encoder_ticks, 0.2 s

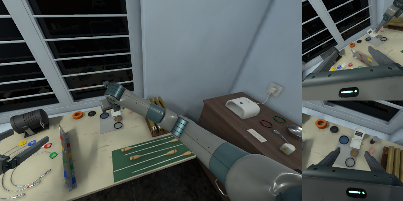R joints 58 9 -52 94 -153 95 45, 748 14 110, 57 11 -82, 19 -98 0, 100. L joints 33 86 -49 138 13 -34 -121, 578 347 201, 88 -30 -37, -40 -90 -20, 128. Torso joints 710. Camera 138 -24 609, 76 -25 -60, -31 -95 0
2708,2147,1454,3112,312,3134,2562,100,2426,3029,1491,3624,2192,1656,672,128,710

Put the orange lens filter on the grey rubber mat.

2723,2149,1431,3102,326,3126,2584,100,2426,3029,1491,3623,2193,1657,672,128,710
